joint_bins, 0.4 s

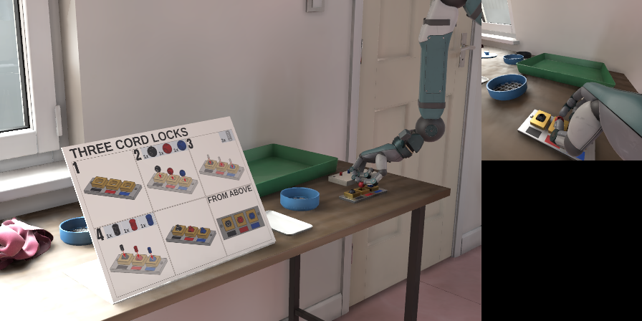R joints 0 49 132 -51 48, 542 34 28, 36 45 -82, 80 -60 3, 2, tips 18 33 106, 18 58 108, 7 43 69. Torso joints 605. Base. Camera 551 1752 563, 18 -95 -27, -98 -18 0

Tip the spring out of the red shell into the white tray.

125 120 129 135 129 0 128 128 128 128 128 128 128 128 128 128 128 128 128
